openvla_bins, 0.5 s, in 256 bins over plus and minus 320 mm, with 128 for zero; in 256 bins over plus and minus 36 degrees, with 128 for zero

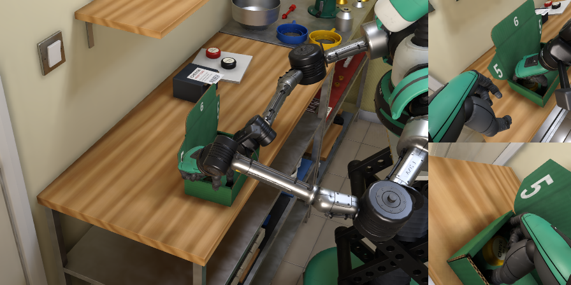R -8 111 1545, -9 71 69, -99 -9 -3, 50, tips 15 2 124, 14 91 125, 6 43 74, -10 40 65, -22 39 59. L -14 87 1355, 14 64 75, 63 53 -57, 22, tips 15 -21 124, 15 -73 125, 7 -43 74, -10 -40 66, -22 -39 60. Base. Camera 1863, 2 -81 -59

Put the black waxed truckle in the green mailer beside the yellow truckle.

132 106 113 128 128 128 134 128 128 128 128 128 128 128 128 128 128 128 128 128 128 128 128 128 128 128 128 128 57 128 128 128 128 128 128 128 128 128 128 128 128 128 128 128 128 128 128
